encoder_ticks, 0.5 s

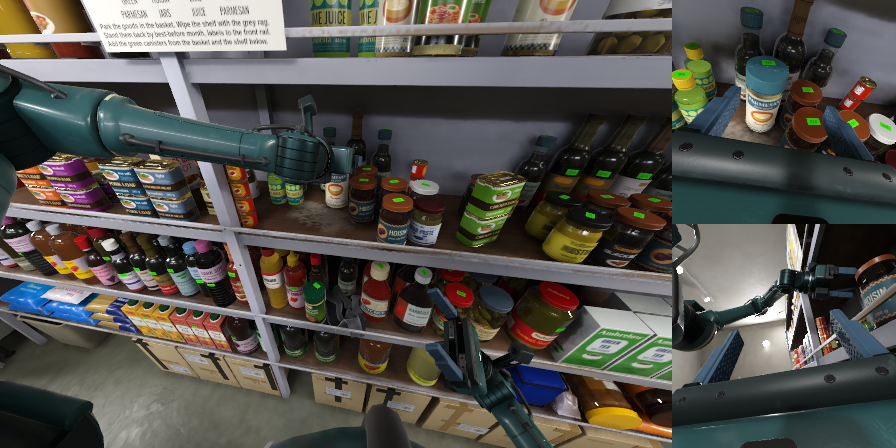R joints -1 26 -23 94 -12 75 -120, 364 -114 1083, 12 65 75, 98 -18 -1, 100. L joints 122 34 -116 109 35 -57 -84, 611 103 1268, 94 -11 -31, -11 -99 1, 94. Torso joints 494. Base. Head 10 35. Camera 116 16 1439, 81 14 -57, 17 -98 0
2033,2338,1788,3114,1909,2898,686,100,3433,2432,724,3293,2449,1396,1097,94,494,0,0,2048,2162,2447

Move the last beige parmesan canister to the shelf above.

2033,2338,1788,3113,1909,2899,685,100,3383,2377,711,3136,2500,1455,1054,94,494,0,0,2048,2162,2447
